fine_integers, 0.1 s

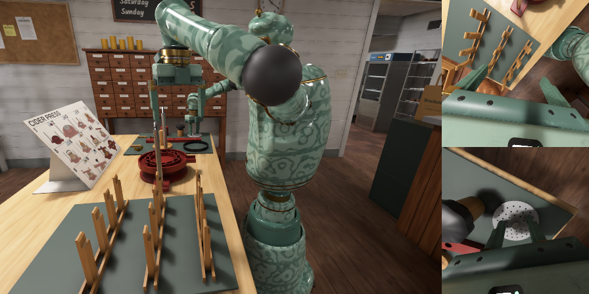R 445 -465 26, 1 1 -100, -71 -70 -1, 45. L 379 322 322, 0 0 -100, -87 -49 0, 110. Base. Camera 271 875 442, 0 -93 -36, -100 -1 2
44461,-46501,2597,-28864,12114,-75,4499,37889,32158,32155,-27116,15846,9,11000,0,0,0

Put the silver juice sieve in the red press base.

44515,-46500,2526,-28858,12117,-77,499,37897,32175,32140,-27118,15848,12,11000,-3,8,1
